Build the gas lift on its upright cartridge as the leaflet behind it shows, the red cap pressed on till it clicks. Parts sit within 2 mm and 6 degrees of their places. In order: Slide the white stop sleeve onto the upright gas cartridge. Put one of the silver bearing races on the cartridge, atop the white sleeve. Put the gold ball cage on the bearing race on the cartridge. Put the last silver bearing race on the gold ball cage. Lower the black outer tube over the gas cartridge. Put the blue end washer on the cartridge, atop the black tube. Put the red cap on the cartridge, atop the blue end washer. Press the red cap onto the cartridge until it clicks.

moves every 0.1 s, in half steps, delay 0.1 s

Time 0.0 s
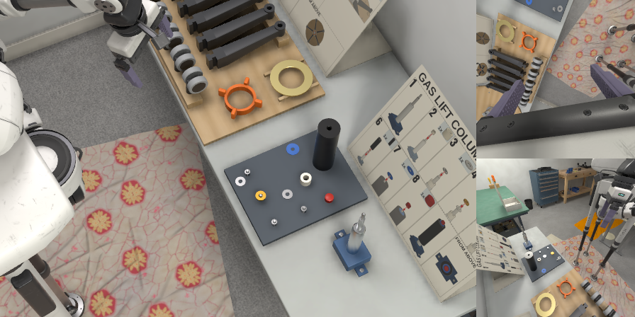C563 R455826471519598506454514412110e365810484

hold
Re508510510
Re520528526
Re530538535
Re524528527
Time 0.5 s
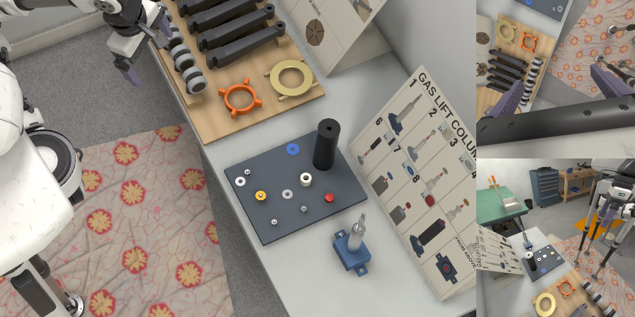C563 R455826471519598506454514412110e367812487

hold
hold
hold
hold
B498501500
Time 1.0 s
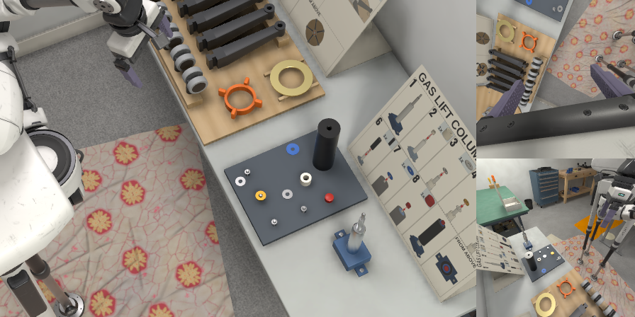C563 R455826471519598506454514412110e371816490

B489506500
B475514500
B461521500
B454525501
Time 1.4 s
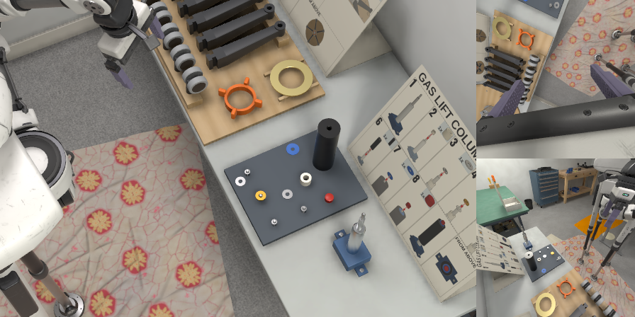C563 R448826471519598506454514412110e365816490

B455525501
B461521500
B473514500
B488506500
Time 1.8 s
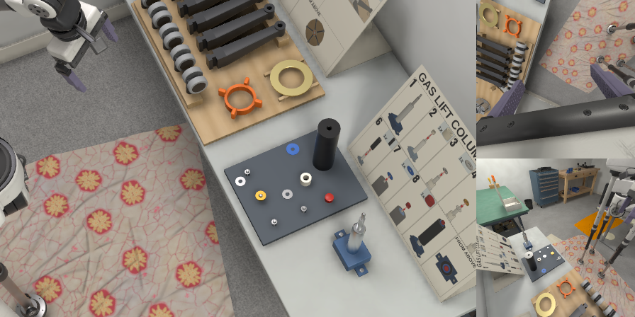C563 R426826468519598506454514412110e344816487

hold
hold
hold
hold
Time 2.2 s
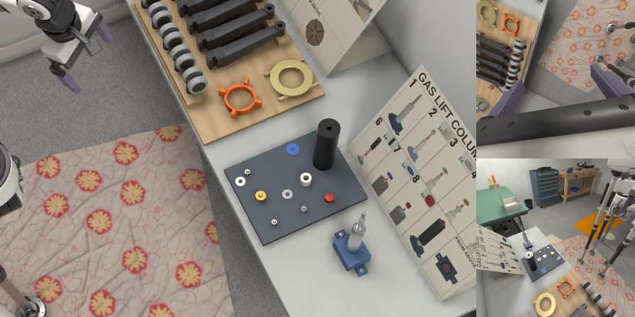C563 R426826468519598506454514412110e341816487

hold
hold
hold
hold
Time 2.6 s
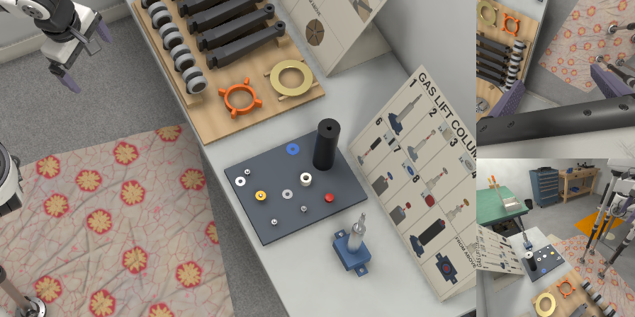C563 R425826468519598506454514412110e341816487

R517510495500496496500e494488492
R538522488501490491500e499484492
R560532482499484487500
R575542477499480481500
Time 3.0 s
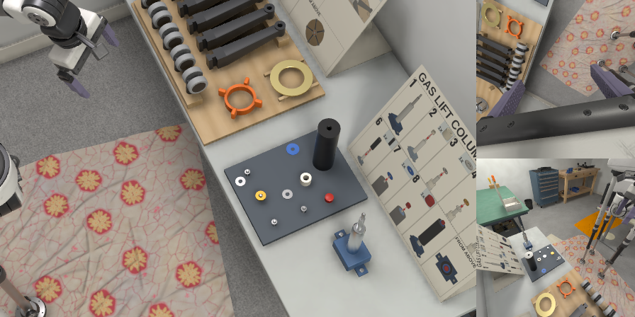C563 R430829466523597507459516410110e340814486

R587548474497476477500
R590550471496474476500
R593550470496474476500e549496519
R593550470496476476500e560506525
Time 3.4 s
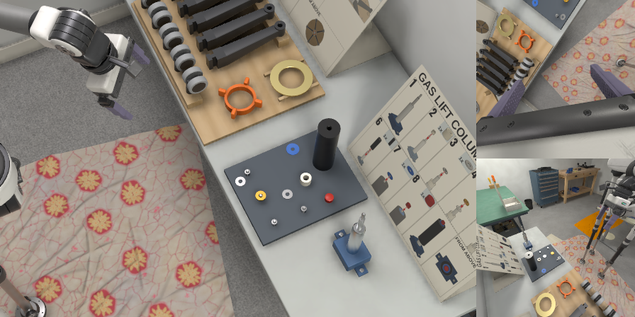C563 R448839461536593510479519404110e347812487

R593552470494476474500e575524534
R594552471494476474500e577520528
R594550471491478473500e574508517
R593550470491478473500e581520518
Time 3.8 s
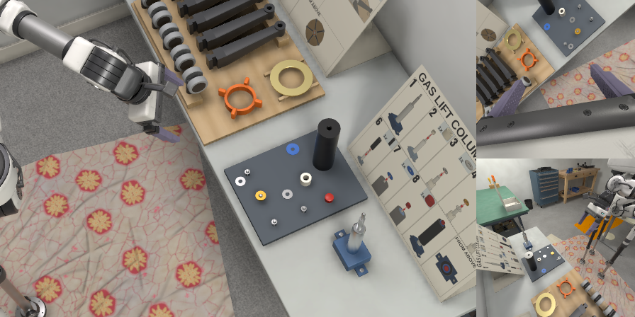C563 R468850454549586514499517401110e362814493

R593550470491478473500e593540524
R592550470489478474500e594540517
R586548473489480474500
R579542476490482476500
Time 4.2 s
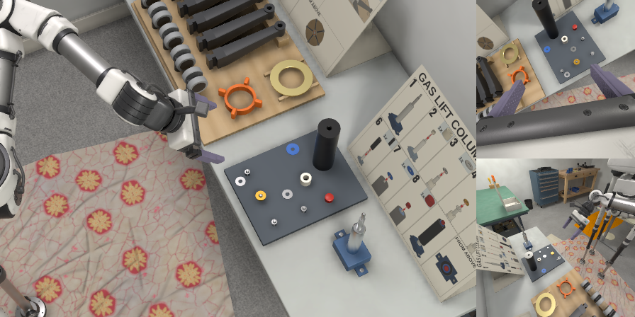C563 R487861448562577517517508402110e380820496

R561532481492486482500
R544522486495492487500
R523510493497496493500
hold
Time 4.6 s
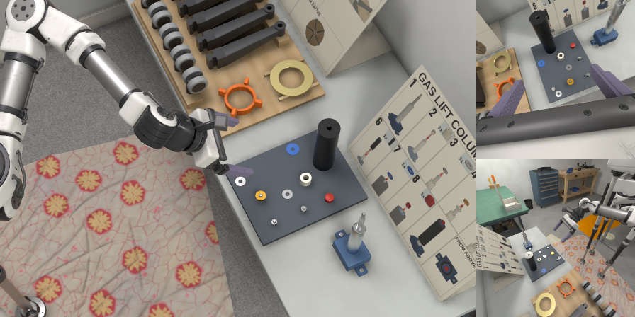C563 R499867444569570518525500403110e394824496

R500500500
hold
R503504501500500500460
R517514504500500500460
R534530508502500499460
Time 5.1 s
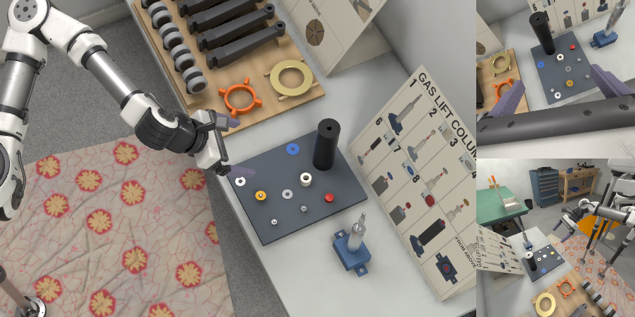C563 R499868444569570518526500403110e395825497

R550550511501502497500
R560568514501502497460
R567578515499502498460
R571584514501502497472e551550492
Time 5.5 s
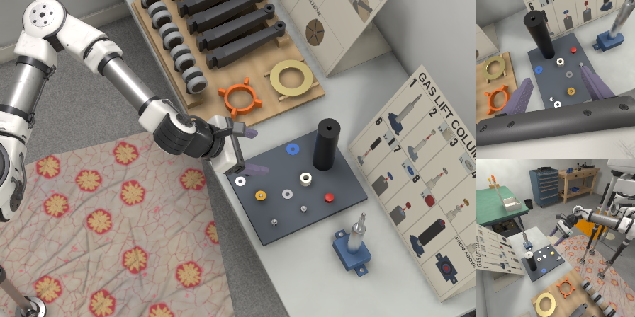C563 R509877446570569518525500403073e402832496

R571586514501502497500
R569586514501502497500
R564582514501502497500
R557576513
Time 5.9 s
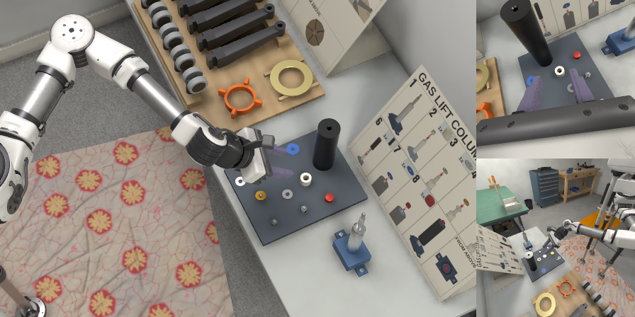C563 R524895449571568517524500403045e412843494

R543560510
R529542507501502497500e520522490
R514522503e510512494
Re500504500
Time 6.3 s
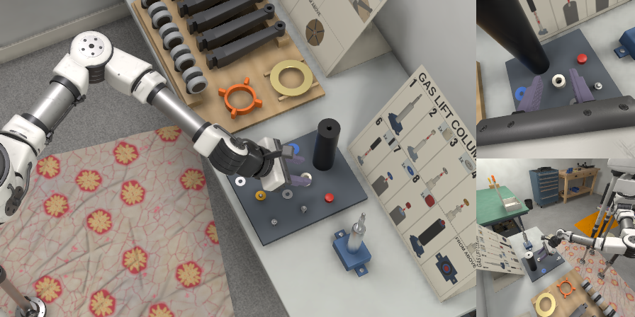C563 R534909451572567517523500403045e419852491

hold
hold
hold
hold
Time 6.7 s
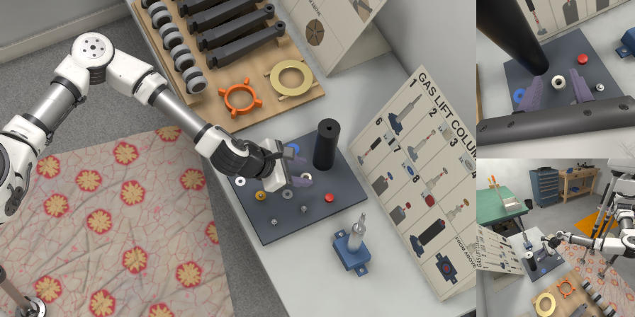C563 R534909451573567517522500402045e419853491

R503514501
R507528501
R509538501
R507538501
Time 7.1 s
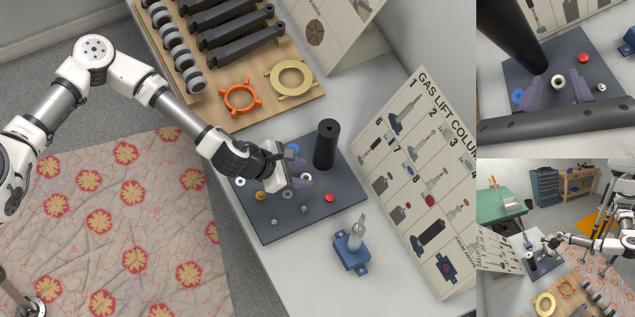C563 R535912451572567517522500403045e419855491

R505534502
R503526501
R500514500
hold
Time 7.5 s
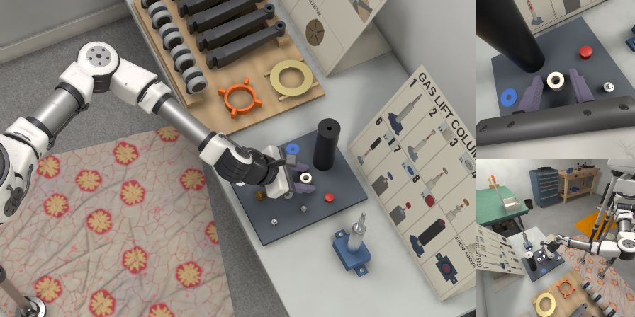C563 R536919451573566517522500402045e420859490

R500510500499498503460
R500510500499498503460
R500510500501500502460
R499510503
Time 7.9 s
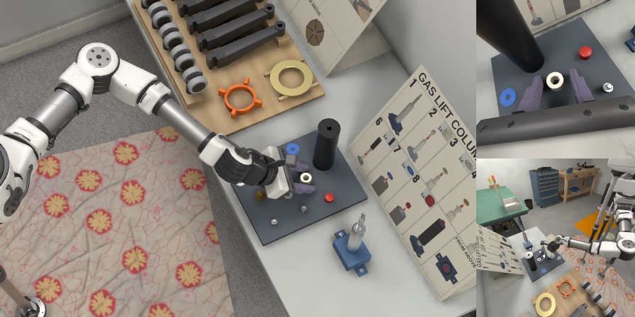C563 R536919451573566517523500403045e420860490

R499510503500500504460
hold
hold
R498510501501500502500
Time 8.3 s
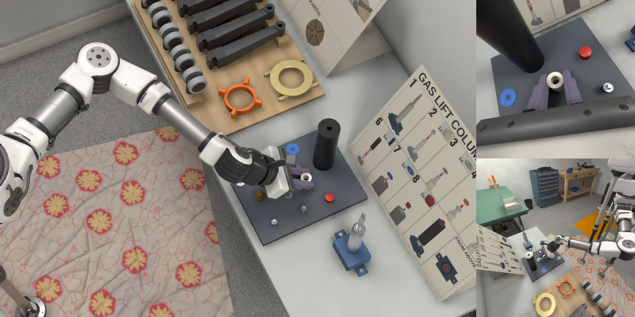C563 R536919451573566517522500403024e420860490

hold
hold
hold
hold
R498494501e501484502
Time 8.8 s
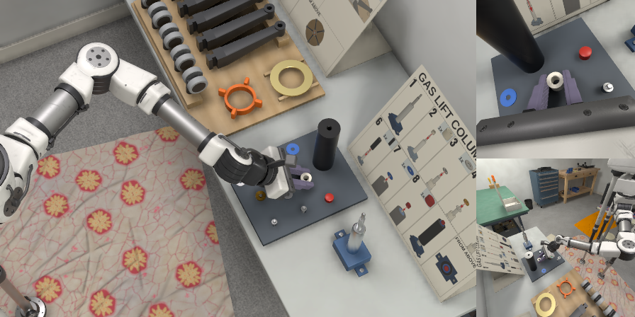C563 R536919451573566517522500403024e420860490

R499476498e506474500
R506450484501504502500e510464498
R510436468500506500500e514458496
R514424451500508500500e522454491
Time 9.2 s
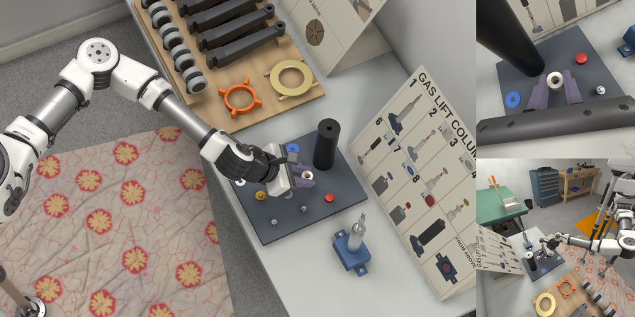C563 R537912449572567516521500402025e421855490

R518416440500510500500
R520412435500512500500e531448481
R521414431500512500500e530446479
R521414431500510500500e534448473
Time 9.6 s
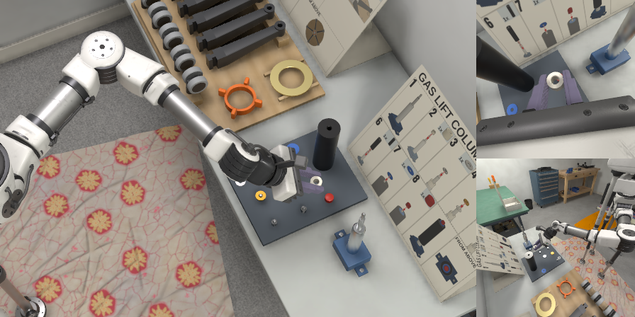C563 R541894436573567510513501401024e427845487

R523416430500510500500e533454471
R524418427497512499500e533458469
R524418429497512499500
R525424431500510500500
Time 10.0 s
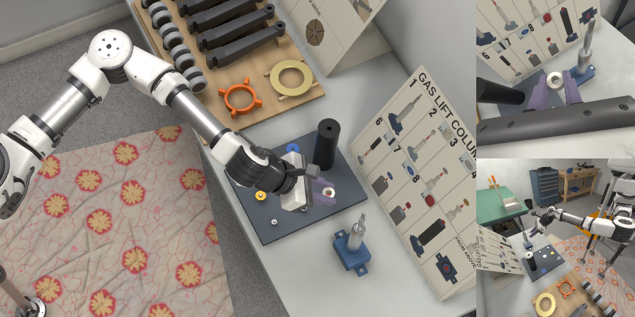C563 R545877421574567504505500400024e434835480

R527434435500510500500
R527452450500508500500
R523470467
R513486484499502498500
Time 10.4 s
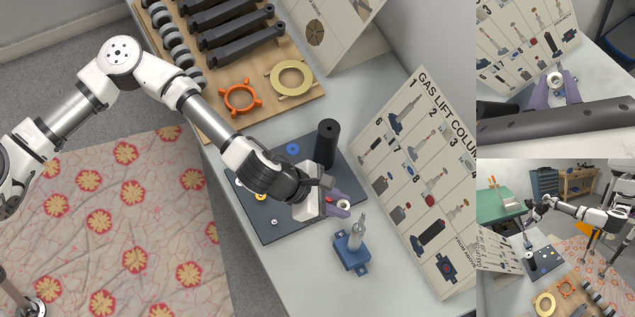C563 R551864409574567499499500400024e441828472

R504496494
hold
hold
hold
R516502502
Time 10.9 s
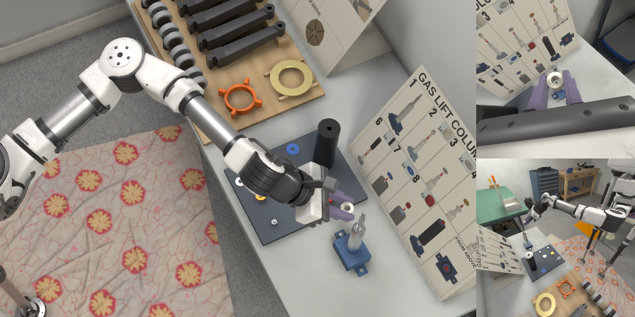C563 R552863408575567499499500400024e443828470

R534502503
R540502503
R537502500
R522506500
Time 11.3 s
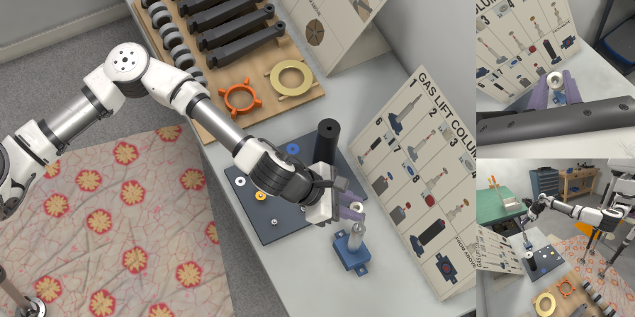C563 R557863408574567499499499400024e445829467

R509512501
R503520501
R500526500
R500530500
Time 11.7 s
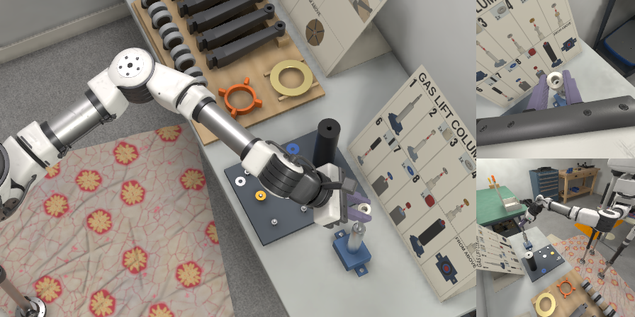C563 R561866408575567499499500400024e447831466

R500528500
R502522499
R503518501
R503524501501500502500
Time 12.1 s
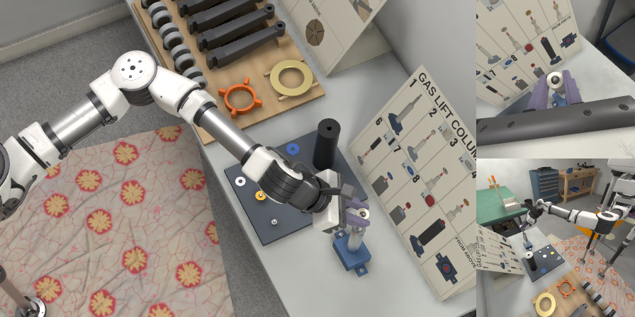C563 R561872408575567499499500400024e447834466

R500534500501500502500
R498540501
R498542501
R498538501
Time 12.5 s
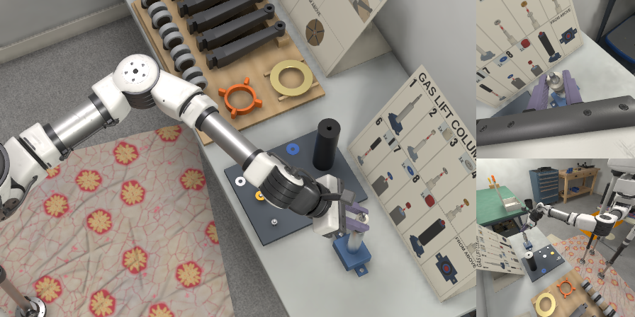C563 R561878408574567499498500400024e448837466

R498528501
R498518501
R499514503
hold
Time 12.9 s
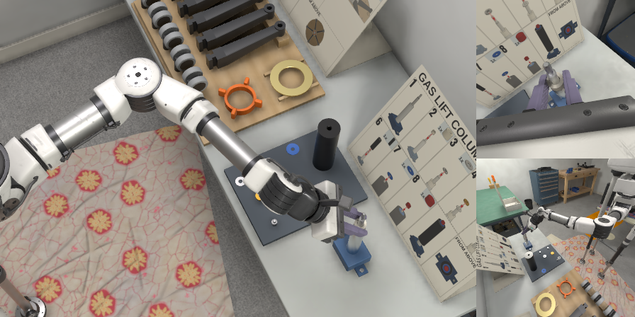C563 R561884408574567499498500400024e448841467

hold
R498506501501500502512
hold
hold
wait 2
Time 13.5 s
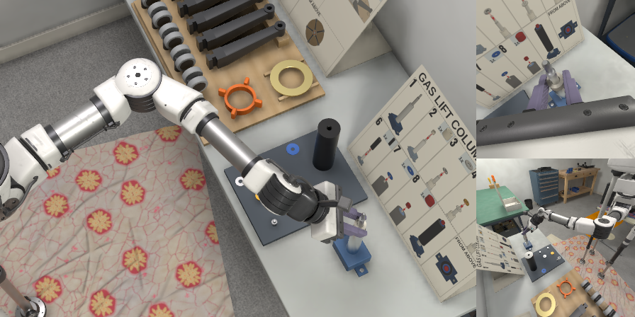C563 R561885408575566499498500400028e448841467

hold
hold
hold
hold
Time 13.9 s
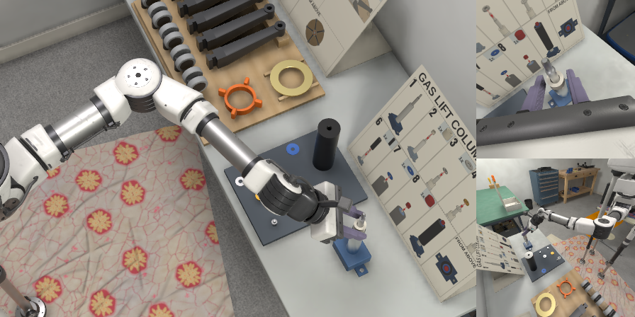C563 R561885408574567499498500400036e448841467

R489490500
R475484502500498500500
R458482504500492500500e482480518
R442490507500486500500e477478523
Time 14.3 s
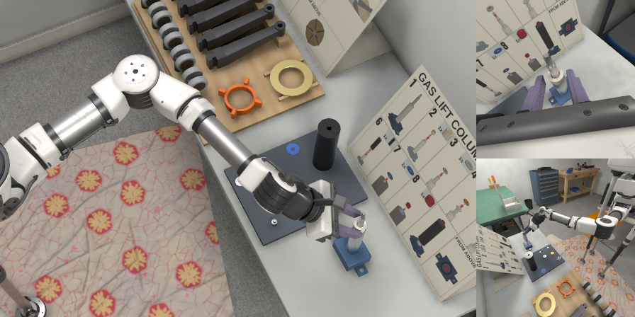C563 R557883408574567500500500400036e447840468

R427506518500482500500
R418522528501480502500
R420538538501478502500
R426546546500476500500
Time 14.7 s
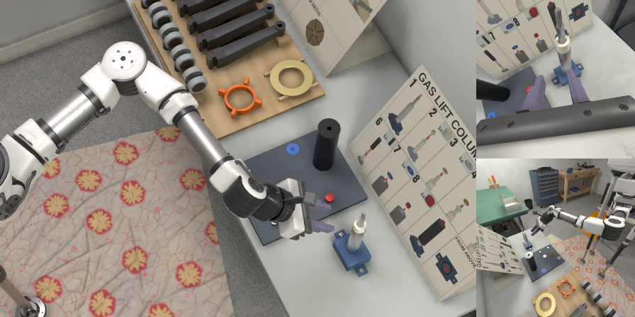C563 R541885413574567510513500401036e441837474

R437554557498476501500e466522532
R445558564499478503500e465522530
R456560571501478502500e463524531
R466560573501478502500e469526524
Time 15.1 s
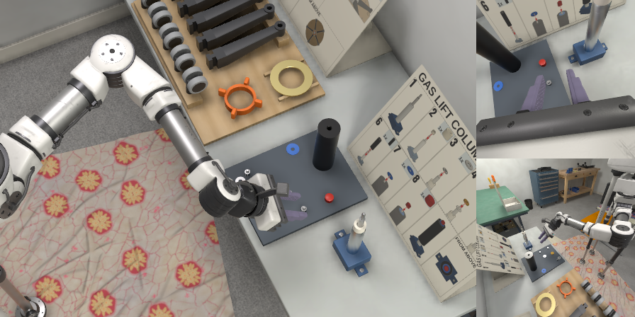C563 R528896425571567522529500404036e433842482

R476556571500478500500
R486550564500480500500
R494542548501486502500
R501532532501490502500
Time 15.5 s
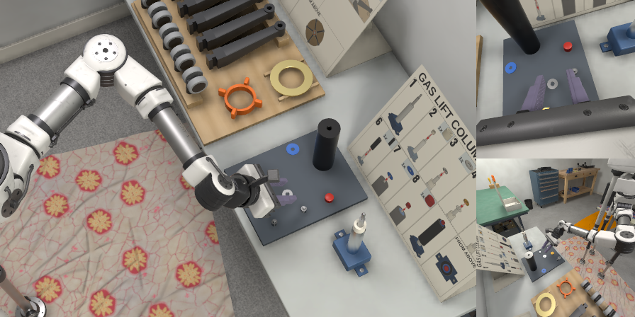C563 R524908439566568532544500410036e427848487

R502516514
R502506504500498500500
hold
hold
R504518500
